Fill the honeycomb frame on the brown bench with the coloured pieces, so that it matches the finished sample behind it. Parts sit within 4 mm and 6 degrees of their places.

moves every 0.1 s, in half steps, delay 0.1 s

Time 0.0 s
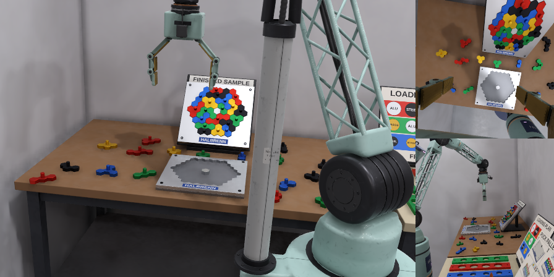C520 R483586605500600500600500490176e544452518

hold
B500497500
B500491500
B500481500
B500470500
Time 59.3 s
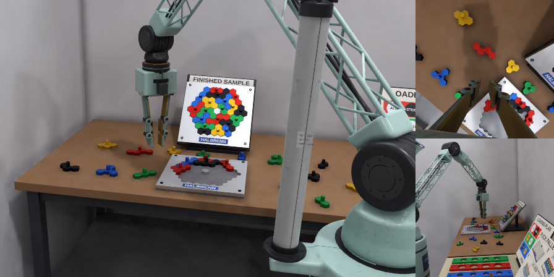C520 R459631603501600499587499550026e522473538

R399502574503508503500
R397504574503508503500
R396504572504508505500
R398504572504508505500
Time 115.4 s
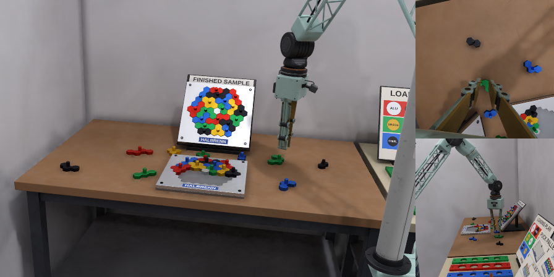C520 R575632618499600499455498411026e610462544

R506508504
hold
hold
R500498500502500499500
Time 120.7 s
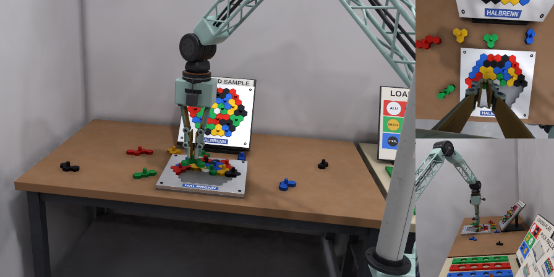C520 R495634585500600500598500481011e564475525

R499510498
R500510500
R500510500
R500512500
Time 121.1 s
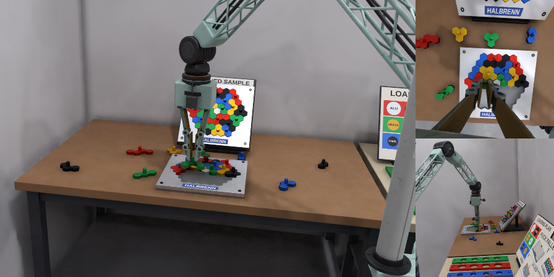C520 R495636584500600500598500481011e564475525

R500512500
R500512500
R500512500
R500512500
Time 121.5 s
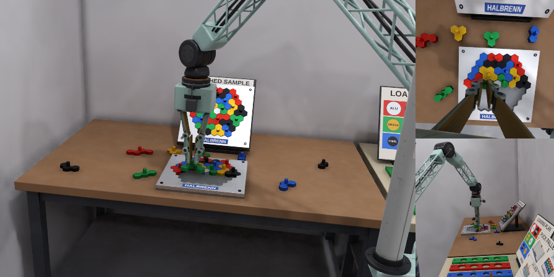C520 R495638584500600500598500481011e563477526

R500512500
R500512500
R501510502
R501508502501498502500
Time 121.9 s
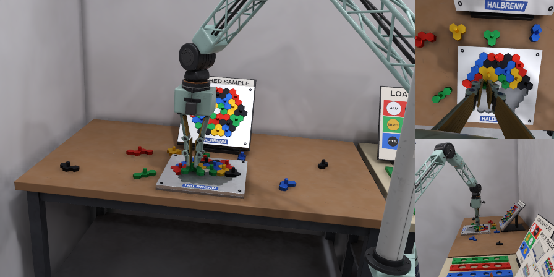C520 R495641584500600500598500481011e562478527

R501506502
R500504500
hold
hold
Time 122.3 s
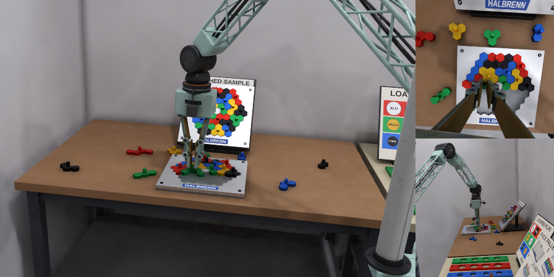C520 R495642585500600500598501482011e562478527

R500500500500500500510
R500500500500500500508
hold
hold
hold
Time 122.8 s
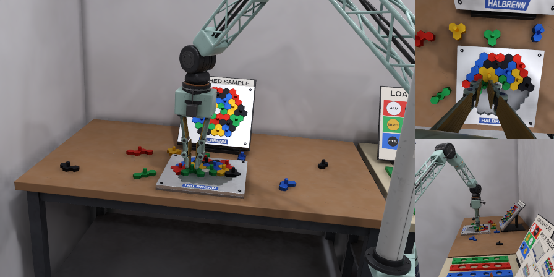C520 R495642585500600500598500482021e562479527

hold
hold
hold
hold
R500480500
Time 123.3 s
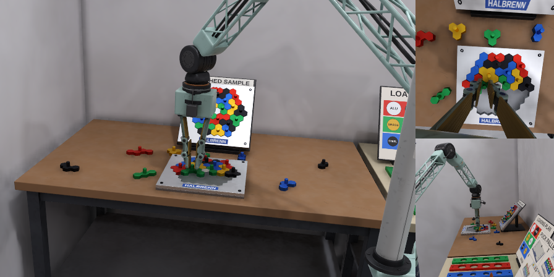C520 R495642585500600500598500482019e562478527

R501458502
R503448508
R505460520499498498507
R508474542
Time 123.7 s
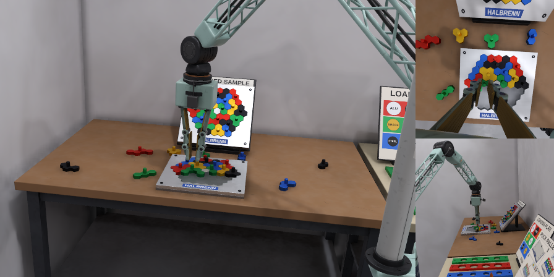C520 R495634586499600501598501482019e564475526

R514484563497498499500
R518494589498496501500
R521500607500494500500
R523502615
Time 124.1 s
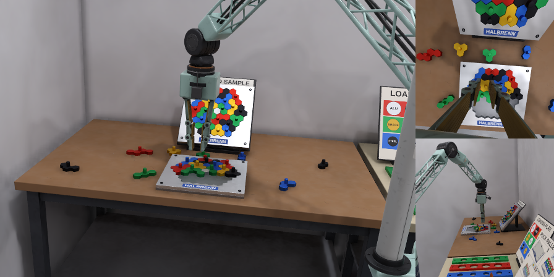C520 R498631600500600499599500484026e567478532

R523504613503496501500
R518504595503496501500
R513506574503496501500
R508512548
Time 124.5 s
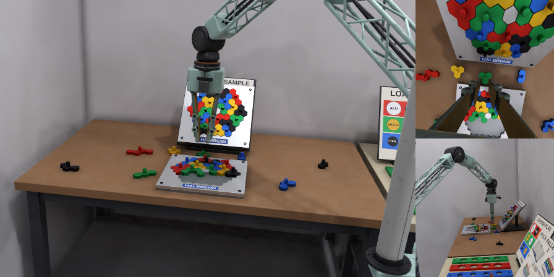C520 R502632621500600498599500487026e569487545

R505512528
hold
R501502504
hold
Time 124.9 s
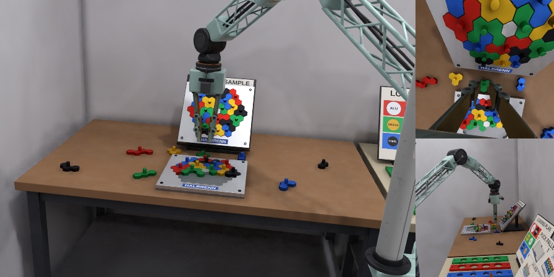C520 R503634626500600499599500488026e569491549

R500500500
R499502498
R498512494
R498526488
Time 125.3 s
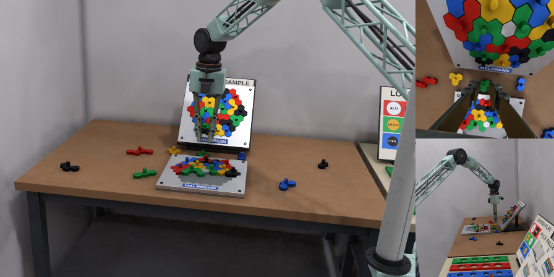C520 R503634626500600500599500488026e570490549

R497532486
R499528485
R499526490
R498526494
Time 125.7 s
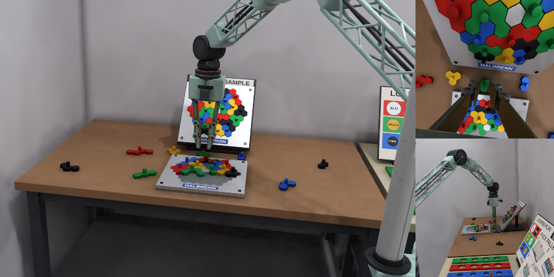C520 R503640624500600500599500488026e568492549

R499524498
R500516500
R500508500
hold
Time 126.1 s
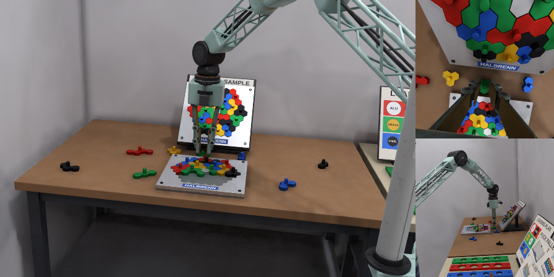C520 R503644623500600500599500488026e567493549

R500500500500500500474
hold
hold
hold
